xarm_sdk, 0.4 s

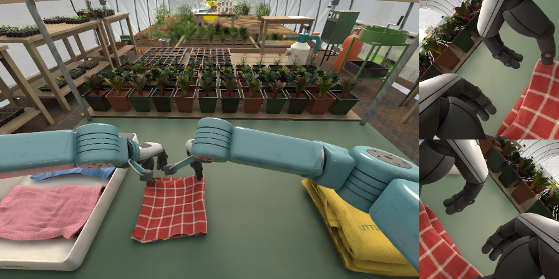R 549 39 47, 1 0 -100, 96 28 1, 36, tips 15 21 124, 21 72 126, 4 72 125. L 538 152 42, 1 0 -100, -96 28 -1, 36, tips 15 -21 124, 21 -72 126, 4 -73 126. Base. Head 0 40. Camera 206 0 450, 77 0 -64, 0 -100 0
right.set_servo_cartesian([549.0, 38.7, 47.4, 179.3, 0.0, 106.5])
right.set_gripper_position(318)
right.move_thumb(14.8, 21.0, 124.5)
right.move_index(21.4, 71.9, 125.6)
right.move_middle(4.4, 71.9, 125.3)
left.set_servo_cartesian([538.4, 151.9, 41.9, -179.4, -0.1, -106.5])
left.set_gripper_position(320)
left.move_thumb(15.3, -21.2, 124.5)
left.move_index(20.8, -72.0, 125.5)
left.move_middle(4.4, -72.5, 125.6)
base.move(0.0, 0.0, 0.0)
head.move(0.0, 40.0)

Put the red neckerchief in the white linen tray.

right.set_servo_cartesian([548.3, 39.1, 30.7, 180.2, 0.2, 106.1])
right.set_gripper_position(315)
right.move_thumb(15.0, 20.9, 124.4)
right.move_middle(4.4, 72.0, 125.2)
left.set_servo_cartesian([538.3, 152.2, 28.6, -180.5, 0.1, -106.0])
left.set_gripper_position(323)
left.move_thumb(15.5, -20.8, 124.6)
left.move_index(20.7, -72.2, 125.6)
left.move_middle(4.5, -72.2, 125.8)
base.move(-0.1, 0.0, 0.0)
